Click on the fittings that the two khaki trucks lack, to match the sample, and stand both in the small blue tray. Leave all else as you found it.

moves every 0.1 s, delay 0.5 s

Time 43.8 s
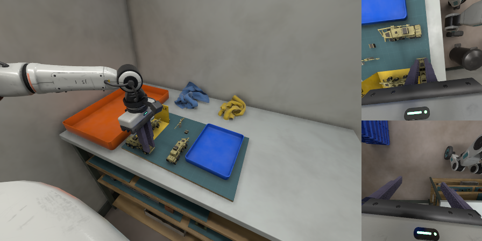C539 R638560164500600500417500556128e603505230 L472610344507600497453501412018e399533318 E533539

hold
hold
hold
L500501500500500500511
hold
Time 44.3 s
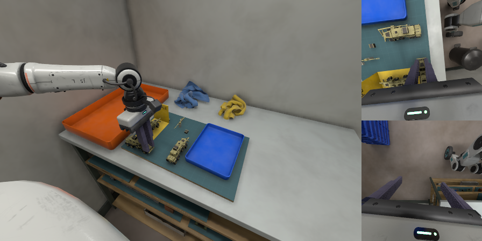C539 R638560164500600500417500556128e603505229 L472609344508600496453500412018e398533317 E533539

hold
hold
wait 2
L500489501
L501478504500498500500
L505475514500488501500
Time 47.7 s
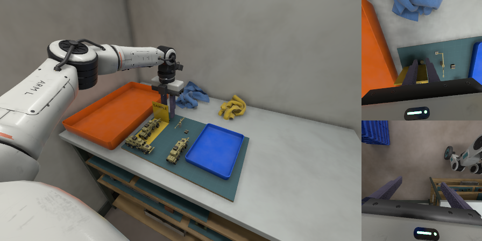C539 R638560164500600500417500556128e603505229 L488610393500600500588500452026e443530334 E533539

hold
hold
L500500500500500500474
hold
hold
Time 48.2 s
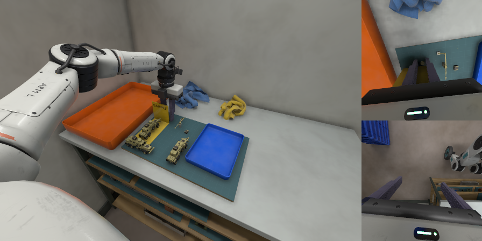C539 R638560164500600500417500556128e603505229 L488614393500600500588500452026e443532334 E533539

hold
hold
hold
hold
hold
L500487500
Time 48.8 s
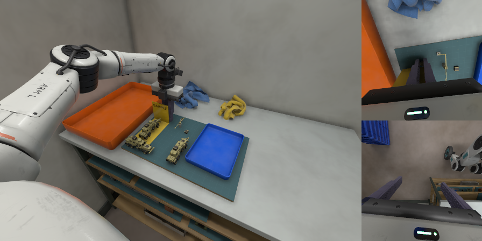C539 R638560164500600500417500556128e603505229 L488615393500600500588500452013e443533334 E533539

L501474500
L505466499500501500500
L512466497500502500500
L527477493500505500500
L539490487500508500500
L537498475500510501500
L527500463500511500500
L512500454500511499500e478486497
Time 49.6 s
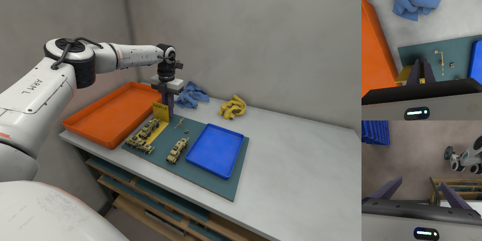C539 R638560164500600500417500556128e603505229 L489604392500600500587500451013e443527334 E533539

L499500450499510499500
L493500448499510500500
L492500448499509500500
L492501451499509500500
L492502456498508500500
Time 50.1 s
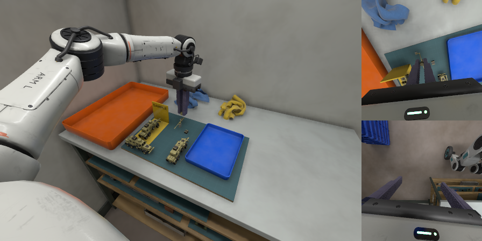C539 R638560164500600500417500556128e603505229 L506599379500600501577501437013e445522333 E533539

L494504470498505500500
L497506483499502500500
L499505493
hold
hold
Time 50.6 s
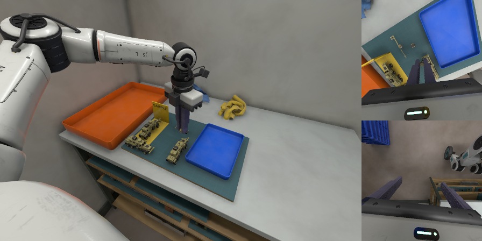C539 R638560164500600500417500556128e603505229 L502600352500600501565501424013e430519330 E533539

L500502500
L500504501500499500500
L500505501
L500505501e502498500
L500506500
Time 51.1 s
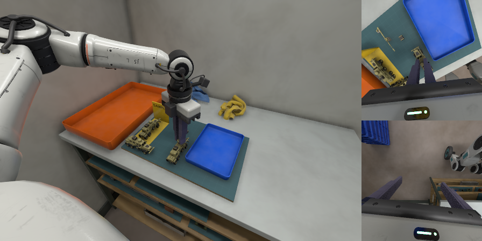C539 R638560164500600500417500556128e603505229 L501601345500600500562500422013e428520330 E533539

L501506500
L500507500
L500508500
L499509499
L499508499
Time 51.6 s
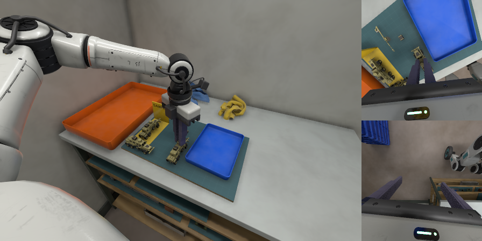C539 R638560164500600500417500556128e603505229 L501604345500600500563500422013e429520330 E533539

hold
hold
L499503499
L499499499
L500498500
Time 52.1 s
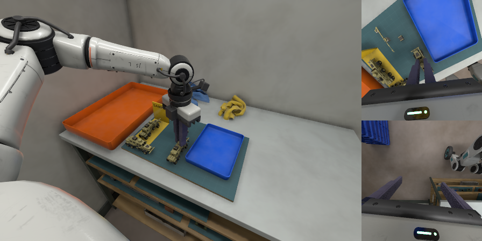C539 R638560164500600500417500556128e603505230 L501605346500600501563500422013e429520330 E533539

L500498500
L500498500
hold
hold
hold
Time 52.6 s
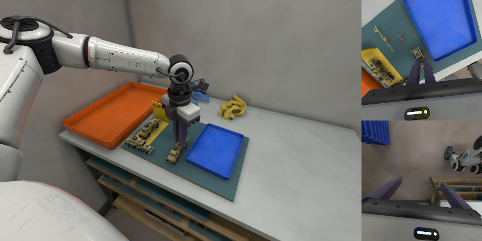C539 R638560164500600500417500556128e603505229 L501604345500600500563500422013e429520330 E533539

L500501500
L500502500500500500510
hold
hold
hold
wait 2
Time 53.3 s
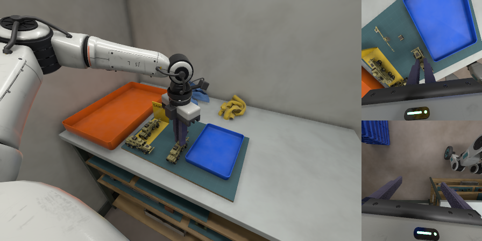C539 R638560164500600500417500556128e603505229 L501604345500600500563500422013e429520330 E533539

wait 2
L500492501
L500485504500499500500
L501488513500496500500
L502495524500493500497
L503502536500490500500
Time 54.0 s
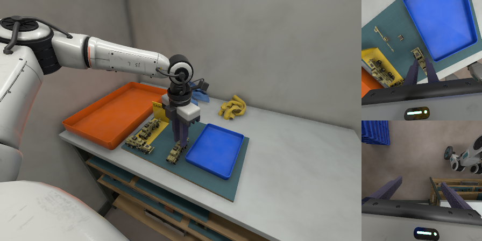C539 R638560164500600500417500556128e603505229 L501604345500600500563500422023e429520330 E533539

L502506543500488500500
L502507546500487500497
L503507546501487500495
L503507544501488500500
L503507541501489500500
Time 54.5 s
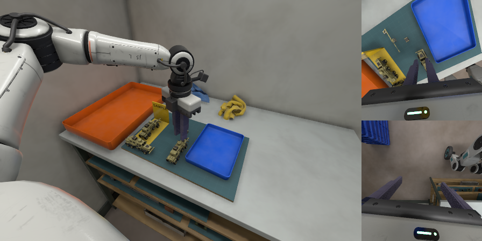C539 R638560164500600500417500556128e603505229 L501600353500600500569500427023e432520330 E533539

L502505533501491500500
L501504522501494500500
L501502511
hold
hold
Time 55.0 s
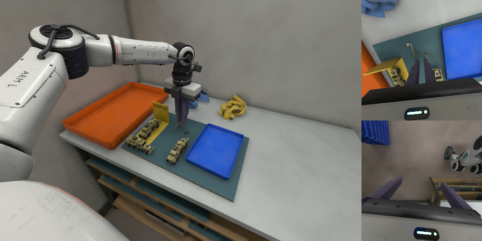C539 R638560164500600500417500556128e603505229 L503603377500600499584499445015e445525333 E533539

hold
L500506501
L500512501
L500513500e502502500
L500510500
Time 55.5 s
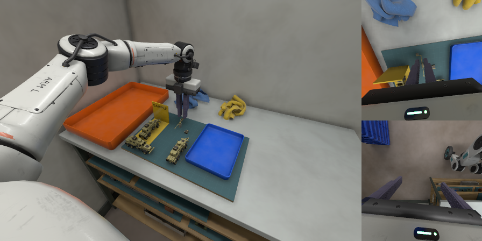C539 R638560164500600500417500556128e603505229 L504605385500600499587500452015e450528334 E533539

L500505500
hold
L500501500
L500500500500500500485
L500500500
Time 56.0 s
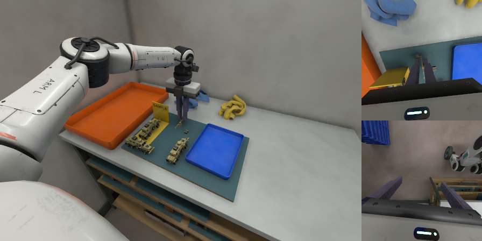C539 R638560164500600500417500556128e603505229 L504609385500600500587500452015e451529334 E533539

hold
hold
hold
hold
hold
hold
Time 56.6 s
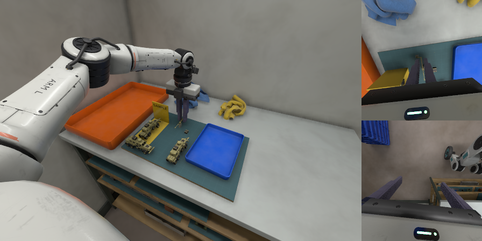C539 R638560164500600500417500556128e603505229 L504610385500600500587500452015e451529334 E533539

L500496500
L499492499
L496491495500502500500
L492492489500507500500
L485493480500518500500
L478494472500529500500
L474494465500534500500
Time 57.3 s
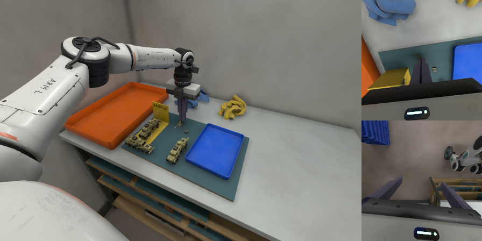C539 R638560164500600500417500556128e603505229 L504608385500600500587500452002e450528334 E533539

L472493462499536501500
L470492460499537501500
L470492460499537501500
L470493460499536501500e460502483
L470493461498536501500e462504481
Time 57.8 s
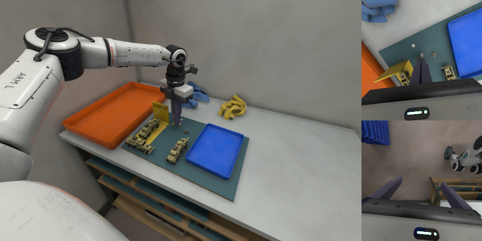C539 R638560164500600500417500556128e603505229 L494605373501600501562501422002e432524332 E533539

L472494463498536501500e465509481
L475496467499534501500e470512482
L481500476499526501500e478509486
L488505485499518501500
L494511493499511501500
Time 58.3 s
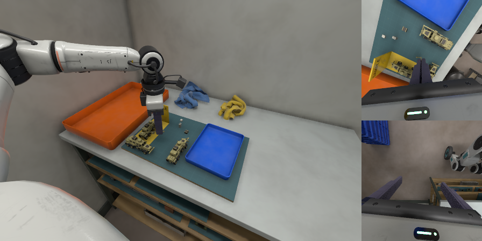C539 R638560164500600500417500556128e603505229 L478600352501600501497501400002e408525323 E533539

L498515498499507500500
L500510500
hold
L500500500
hold
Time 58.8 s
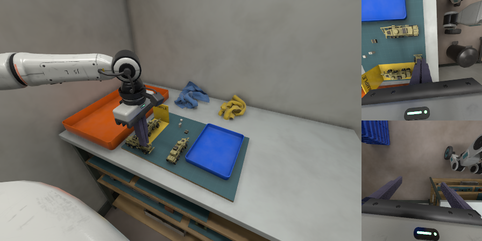C539 R638560164500600500417500556128e603505229 L469602340500600500455500411002e398530317 E533539

hold
L500502502
L500504503
L500506502
L500507501
L500507500
L500507500
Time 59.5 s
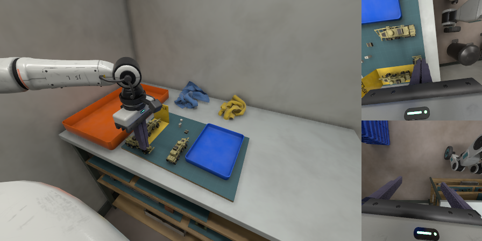C539 R638560164500600500417500556128e603505229 L469605341500600500452500412002e398531317 E533539

L500507500
hold
hold
L500502500
L500498500
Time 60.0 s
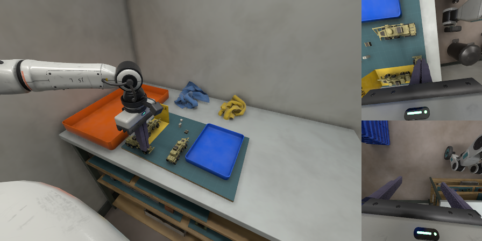C539 R638560164500600500417500556128e603505229 L469607341500600500453500412002e398531318 E533539

hold
L500498500
hold
hold
L500501500
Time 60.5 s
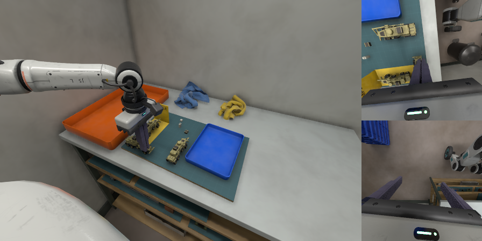C539 R638560164500600500417500556128e603505229 L469607341500600500452500412002e398531317 E533539

L500501500501500500511
L500501500
hold
hold
hold
hold
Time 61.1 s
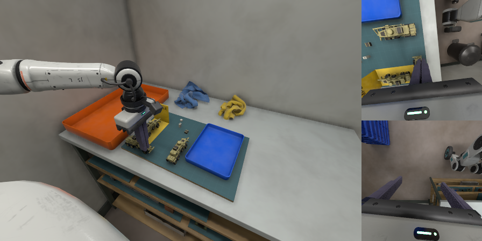C539 R638560164500600500417500556128e603505229 L469607341500600500452500412002e398531317 E533539

hold
hold
L497492503
L494484506500500500530
L487482514
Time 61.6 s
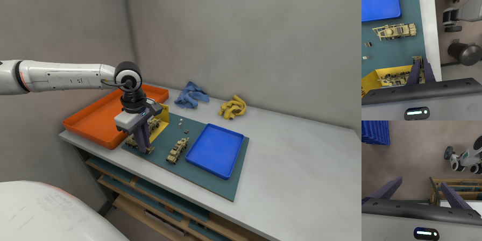C539 R638560164500600500417500556128e603505229 L469607341500600500452501412013e398531317 E533539

L481486519500500501534
L484494516
L490500510
L496502505
hold
hold
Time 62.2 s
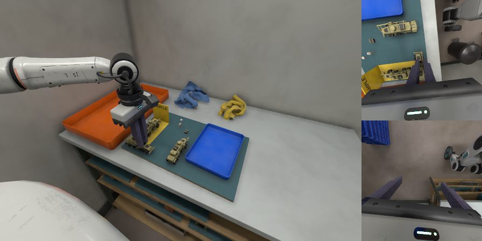C539 R638560164500600500417500556128e603505229 L465601346500600501452501412013e395532315 E533539

L500500500
hold
hold
L500507500
L500515500500501499500
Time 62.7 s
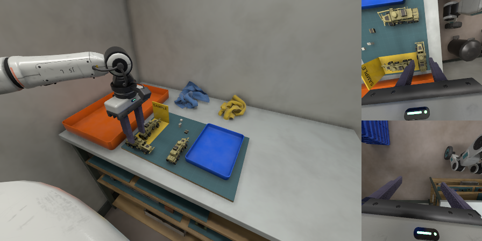C539 R638560164500600500417500556128e603505229 L461600350500600500453500412047e395532315 E533539

L500519500
L500520500
L500518500
L500513500
L500507500
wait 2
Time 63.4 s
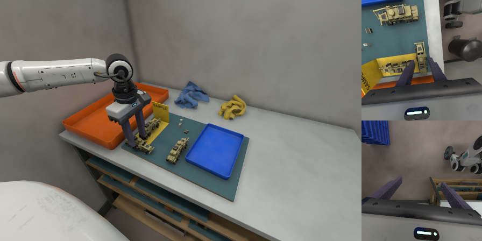C539 R638560164500600500417500556128e603505229 L461607350500600500452501412047e395534315 E533539

L500499500500500500484
hold
hold
hold
hold
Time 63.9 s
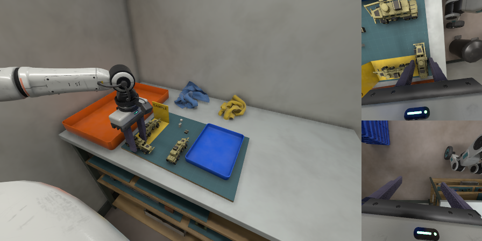C539 R638560164500600500417500556128e603505229 L461612350500600500452501412047e395535315 E533539

hold
hold
L500500500500500500495
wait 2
L500488500500498500500e500494499
L501476500500495500500
L506470499500489500500
L513471498499483500500
L528479496499478500500
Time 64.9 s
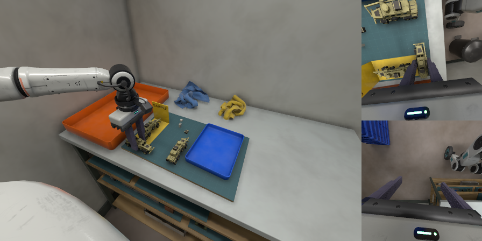C539 R638560164500600500417500556128e603505229 L461611350500600500452501412034e395535315 E533539

L543489494500475500500
L550496493500475500500
L551498493500476500500e541480520
L551499493500476499500e544481517
L551498493500476499500
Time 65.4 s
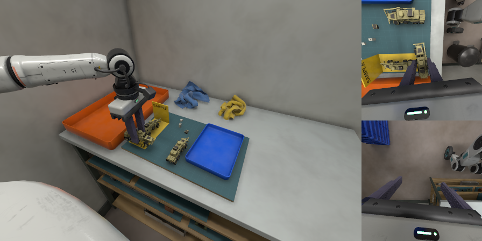C539 R638560164500600500417500556128e603505229 L466599349501600500471500404034e399529318 E533539

L551499493500476499500
L551498493501476499500
L550498493500476499500
L551498493500476499500
L551499493500476500500e550492499
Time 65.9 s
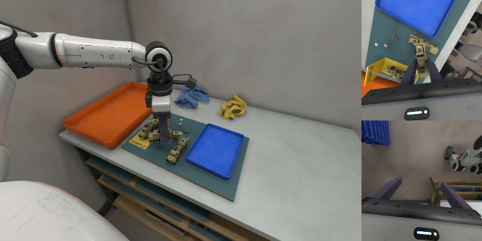C539 R638560164500600500417500556128e603505229 L493596345500600500517500401034e423519328 E533539

L549500493501476500500
L542505494501478499500
L532511495500480499500
L517516498500484499500
L505519500500489499500
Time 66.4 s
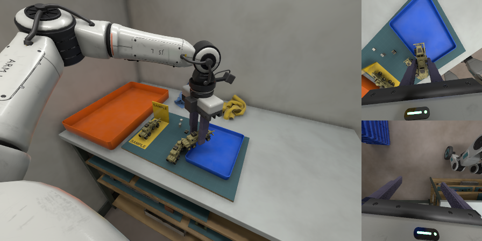C539 R638559164500600500417500556128e603505229 L521596340500600499559500419034e451514330 E533539

L500512501500494499500
hold
hold
hold
hold
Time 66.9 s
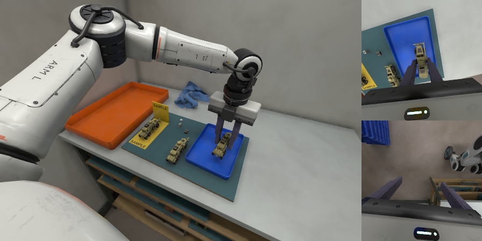C539 R638560164500600500417500556128e603505229 L538601337500600500584500446034e465517329 E533539

L499507499
L499515498500501500500
L499517499
L500513500501500500512
L500508500
L500502500500500500500
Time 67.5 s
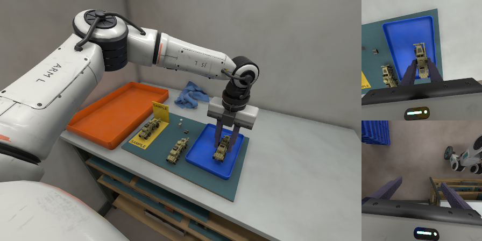C539 R638560164500600500417500556128e603505229 L538604338501600500586499449034e465518329 E533539

L500500500
hold
hold
hold
L500488500
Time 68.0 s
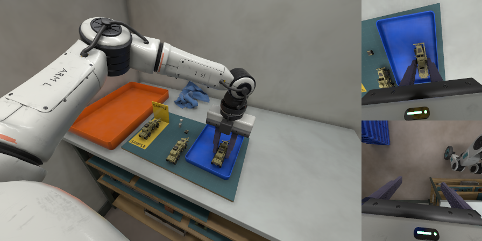C539 R638560164500600500417500556128e603505229 L537610337500600500586500448034e466521330 E533539

L499477500
L493471500
L484473502
L470484504
L458496504500499500497e460493502
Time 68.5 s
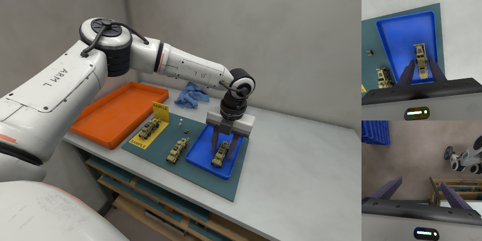C539 R638560164500600500417500556128e603505229 L537609337500600500586500448046e465520329 E533539

L452502505500498501500e456497501
L451504505499498501500e456500499
L453505505
L457504505500499501500
L466503504
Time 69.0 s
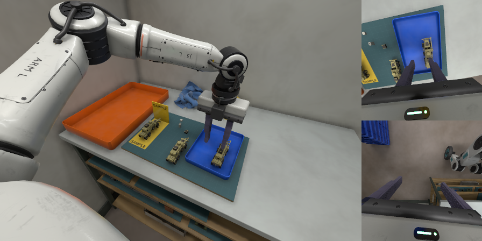C539 R638560164500600500417500556128e603505229 L525598339501600501586499449046e451514330 E533539

L477502502
L488501501
L497500501500499500500
L500500500
hold
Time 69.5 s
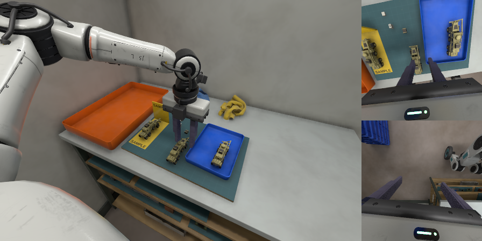C539 R638560164500600500417500556128e603505229 L501600342501600501587500451043e429516329 E533539

L500501500
L501507500
L501514500
L500519500
L500520500
L500517500
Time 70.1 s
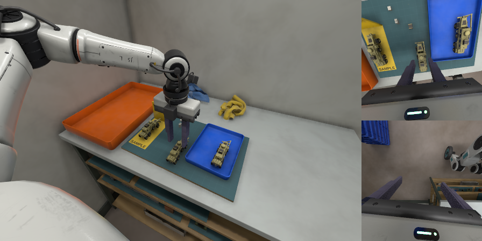C539 R638560164500600500417500556128e603505229 L498600342500600500588500452043e426516328 E533539

L500513500
L500507500
L500502500
hold
L500500500500500500488
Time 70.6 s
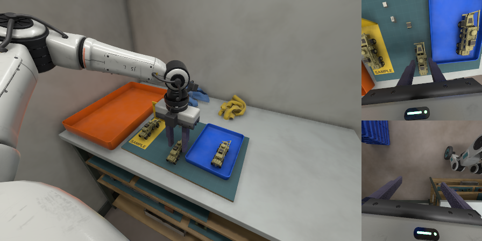C539 R638560164500600500417500556128e603505229 L498609342500600500587500452043e428520330 E533539

hold
hold
hold
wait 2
L500500500500500500495
hold
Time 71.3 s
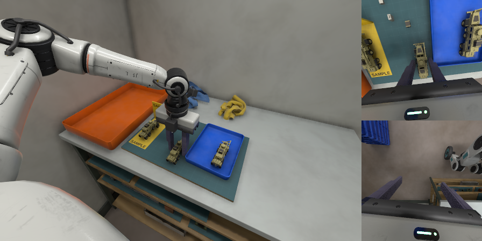C539 R638560164500600500417500556128e603505229 L498612342500600500588500452042e428521330 E533539

hold
L500490500
L503481500e501489497
L513480502
L524484504
L536489506500501501500
L542494506500502500500
L541497506500502500500
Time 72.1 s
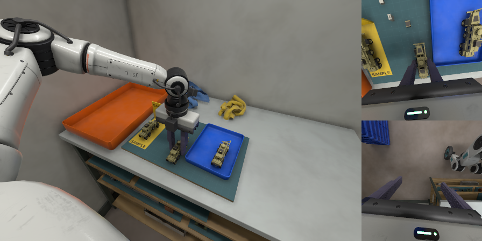C539 R638560164500600500417500556128e603505229 L499609342501600500588500452034e428518329 E533539

L535499505500502499500
L523502504
L512505502
L504504501
hold
